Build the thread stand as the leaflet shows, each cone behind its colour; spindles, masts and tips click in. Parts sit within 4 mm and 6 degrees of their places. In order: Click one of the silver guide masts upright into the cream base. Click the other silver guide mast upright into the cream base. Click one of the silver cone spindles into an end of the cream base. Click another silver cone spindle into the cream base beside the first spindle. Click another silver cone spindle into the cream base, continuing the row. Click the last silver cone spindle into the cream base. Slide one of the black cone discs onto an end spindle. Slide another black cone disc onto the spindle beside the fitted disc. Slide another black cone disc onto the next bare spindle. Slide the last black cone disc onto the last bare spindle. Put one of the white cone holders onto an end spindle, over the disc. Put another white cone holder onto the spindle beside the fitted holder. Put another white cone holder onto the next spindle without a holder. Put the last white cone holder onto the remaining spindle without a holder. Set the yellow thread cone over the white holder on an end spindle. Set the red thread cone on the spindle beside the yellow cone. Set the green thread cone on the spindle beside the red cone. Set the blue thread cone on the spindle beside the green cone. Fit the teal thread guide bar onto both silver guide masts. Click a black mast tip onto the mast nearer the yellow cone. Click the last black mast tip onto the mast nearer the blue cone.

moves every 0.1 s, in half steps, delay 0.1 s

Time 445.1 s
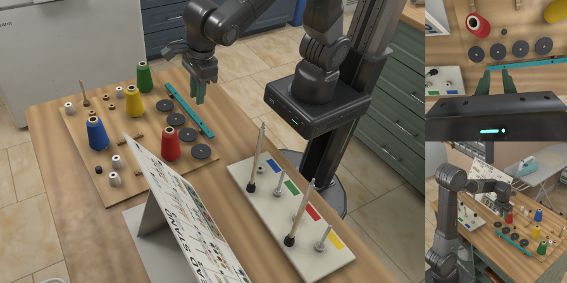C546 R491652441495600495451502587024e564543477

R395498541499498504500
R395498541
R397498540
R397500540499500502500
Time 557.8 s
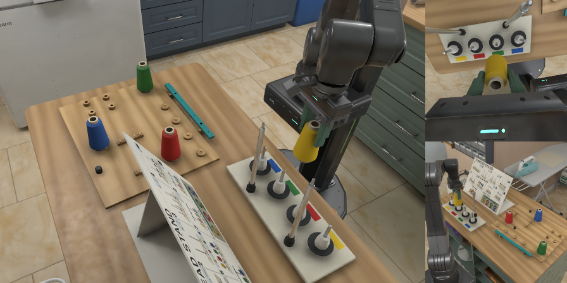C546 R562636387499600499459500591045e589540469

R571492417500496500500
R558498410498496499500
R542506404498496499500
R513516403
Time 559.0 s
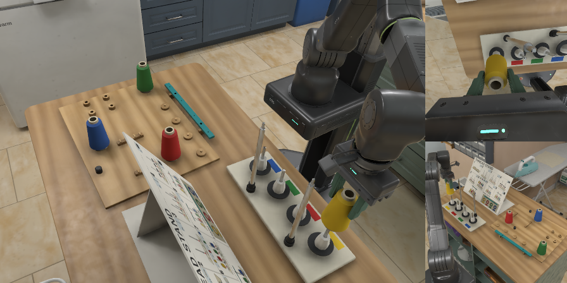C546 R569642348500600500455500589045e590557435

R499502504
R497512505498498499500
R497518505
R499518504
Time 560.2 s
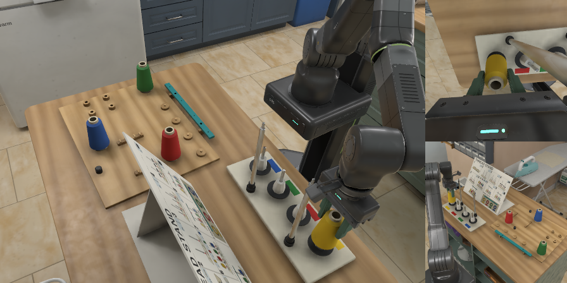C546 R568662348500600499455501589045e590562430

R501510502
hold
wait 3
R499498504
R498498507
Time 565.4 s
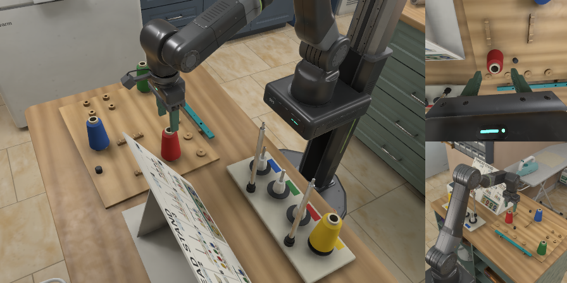C546 R477655419501600500448501586060e548554460

hold
hold
R504514499501500502500
R506534498
R506552498
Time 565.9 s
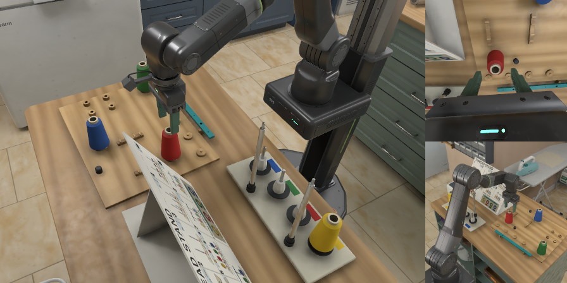C546 R477658419500600500448500586060e548555459

R502562499
R502556501
R502538501
R502518501
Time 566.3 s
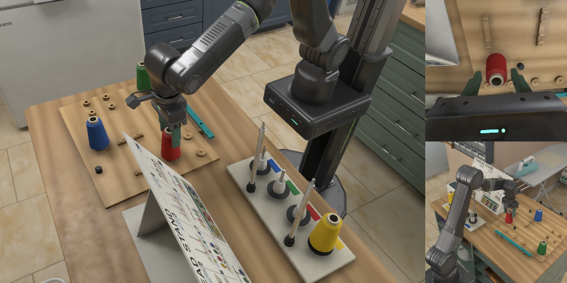C546 R477670418500600500448500586060e545558456

hold
hold
R501498502499500502480
hold
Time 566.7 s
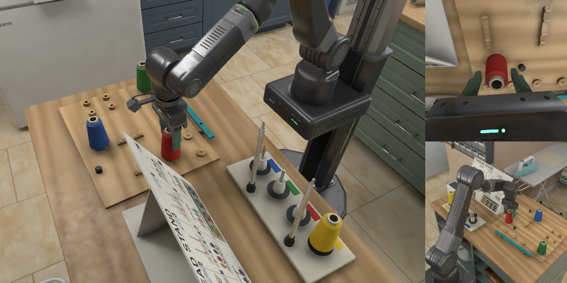C546 R477672418500600500448500586060e544559455

R502498501500500500500
hold
hold
hold
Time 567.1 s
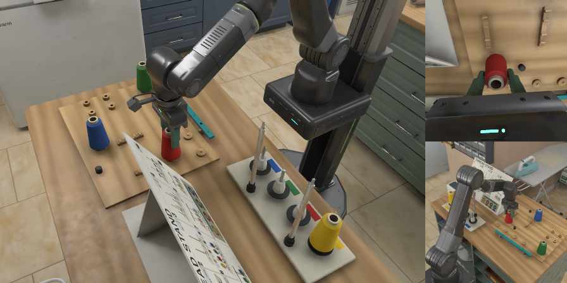C546 R477672418499600500448500586045e544559455

R501496502
R504480501
R512460499
R540440493
R567430488
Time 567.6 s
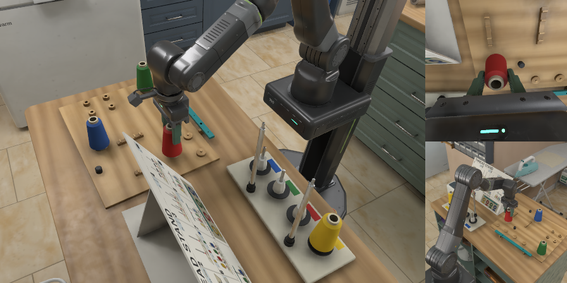C546 R479666418499600500449500586045e546557457

R587434485500502500500
R597446482
R600454479
R601458477499502498500
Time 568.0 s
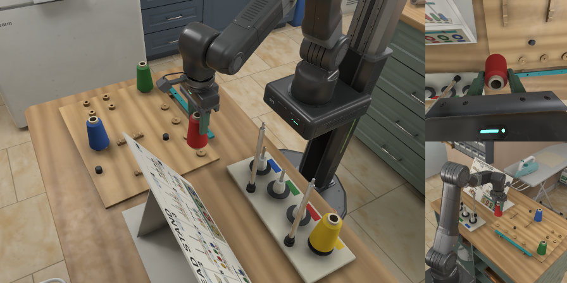C546 R499653414499600500449500586045e561548462

R603462476
R605466474500502500500
R607468473
R606470471499502498500
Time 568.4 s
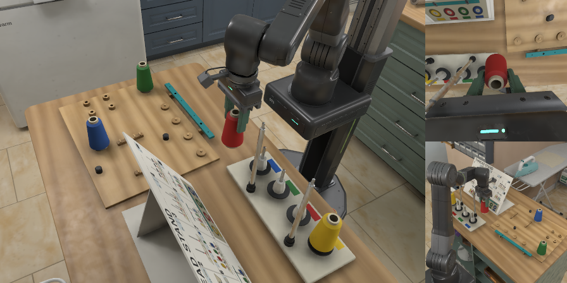C546 R522645408499600500451500587045e575542468

R604472470499502498500
R603476466
R604478462500502500500
R602480456
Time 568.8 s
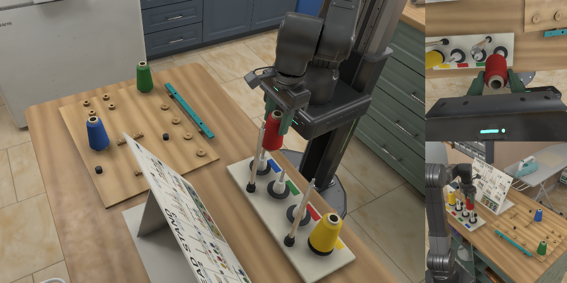C546 R545639400499600500452499587045e585540472

R598484450499502498500
R592488442499504498500
R573496426
R547508415498502499500
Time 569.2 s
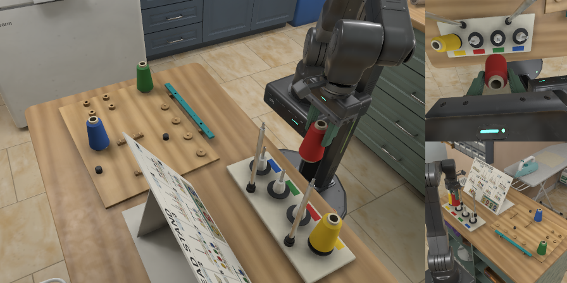C546 R565636388499600500454499589045e591540470

R499520411
R456526421
R442522447
R455514471
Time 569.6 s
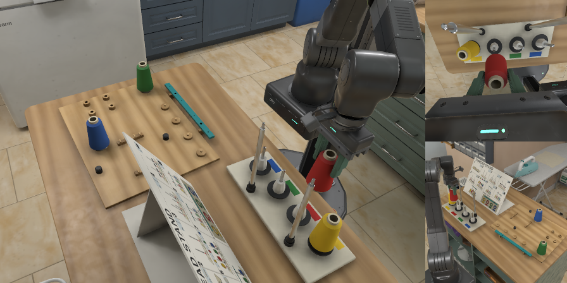C546 R563641370500600500454500589045e590546454

R477504490
hold
R499498502
hold
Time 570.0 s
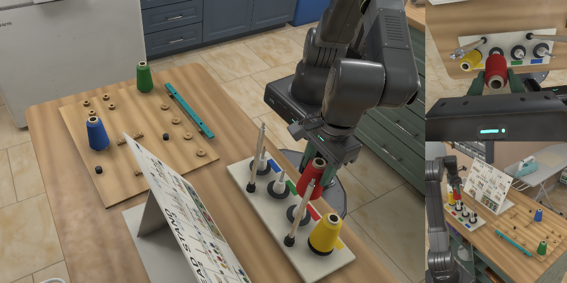C546 R559642367500600499454500589045e587548449

hold
hold
R499498504
hold
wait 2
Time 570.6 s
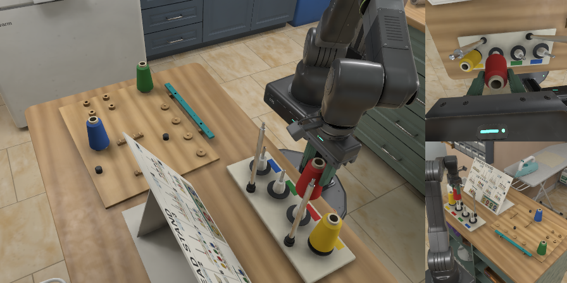C546 R559642368500600499454500589045e587548449

R501508502502502499500
R501516502
R501518502
R501518502
R501530502
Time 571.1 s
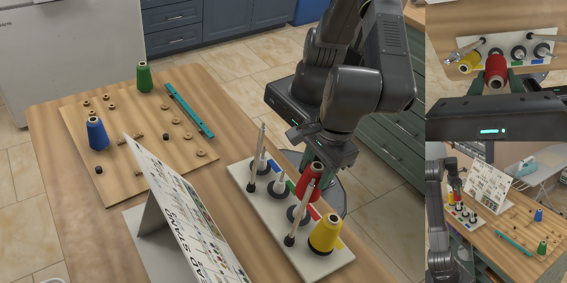C546 R559645367500600500455500589045e587549448

R501542502
R499552502
R499556504
R501548504
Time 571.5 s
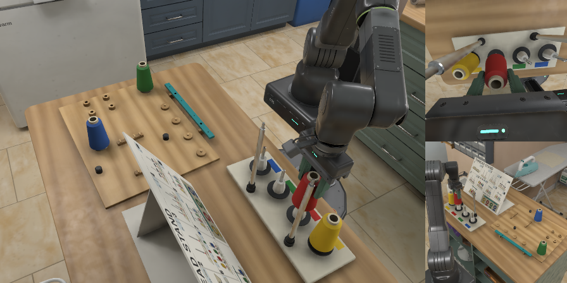C546 R559654367500600500455500589045e586552444

R501538502
R501526502
R501514502
R501506504
